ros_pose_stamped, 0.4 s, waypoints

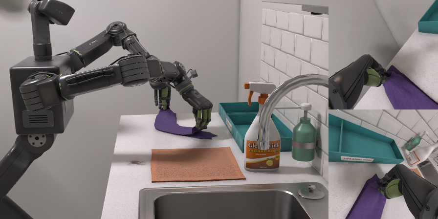R 599 -53 955, 3 4 -100, 77 -63 0, 0, tips 15 36 124, 21 49 125, 4 47 124, -13 47 121, -28 49 109. L 479 237 954, 4 -2 -100, -40 -92 0, 0, tips 14 -38 125, 21 -52 126, 4 -52 126, -12 -47 122, -28 -49 109. Base. Camera 369 -1656 1438, 5 97 -25, 100 -6 -2
right_pose: {position: {x: 0.5990, y: -0.0533, z: 0.9545}, orientation: {x: -0.904, y: -0.427, z: -0.025, w: 0.013}}
right_gripper: {position: 0.0000}
right_thumb: {thumb_x: 0.0150, thumb_y: 0.0360, thumb_z: 0.1237}
right_index: {index_x: 0.0208, index_y: 0.0494, index_z: 0.1253}
right_middle: {middle_x: 0.0037, middle_y: 0.0474, middle_z: 0.1245}
right_ring: {ring_x: -0.0126, ring_y: 0.0467, ring_z: 0.1214}
right_little: {little_x: -0.0278, little_y: 0.0486, little_z: 0.1094}
left_pose: {position: {x: 0.4793, y: 0.2372, z: 0.9537}, orientation: {x: 0.979, y: -0.204, z: 0.024, w: 0.004}}
left_gripper: {position: 0.0000}
left_thumb: {thumb_x: 0.0142, thumb_y: -0.0384, thumb_z: 0.1251}
left_index: {index_x: 0.0209, index_y: -0.0520, index_z: 0.1261}
left_middle: {middle_x: 0.0042, middle_y: -0.0517, middle_z: 0.1258}
left_ring: {ring_x: -0.0125, ring_y: -0.0473, ring_z: 0.1220}
left_little: {little_x: -0.0277, little_y: -0.0488, little_z: 0.1090}
base: {forward: 0.0000, left: 0.0000, turn_left: 0.000}

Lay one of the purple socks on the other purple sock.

right_pose: {position: {x: 0.6151, y: -0.0523, z: 0.9345}, orientation: {x: -0.906, y: -0.423, z: -0.024, w: 0.012}}
right_gripper: {position: 0.0325}
right_thumb: {thumb_x: 0.0150, thumb_y: 0.0182, thumb_z: 0.1246}
right_index: {index_x: 0.0210, index_y: 0.0738, index_z: 0.1264}
right_middle: {middle_x: 0.0037, middle_y: 0.0705, middle_z: 0.1264}
right_ring: {ring_x: -0.0128, ring_y: 0.0780, ring_z: 0.1236}
right_little: {little_x: -0.0284, little_y: 0.0745, little_z: 0.1097}
left_pose: {position: {x: 0.4919, y: 0.2464, z: 0.9337}, orientation: {x: 0.978, y: -0.208, z: 0.027, w: 0.004}}
left_gripper: {position: 0.0321}
left_thumb: {thumb_x: 0.0153, thumb_y: -0.0182, thumb_z: 0.1251}
left_index: {index_x: 0.0210, index_y: -0.0728, index_z: 0.1260}
left_middle: {middle_x: 0.0042, middle_y: -0.0723, middle_z: 0.1267}
left_ring: {ring_x: -0.0137, ring_y: -0.0779, ring_z: 0.1233}
left_little: {little_x: -0.0282, little_y: -0.0773, little_z: 0.1093}
base: {forward: 0.0000, left: 0.0002, turn_left: 0.000}
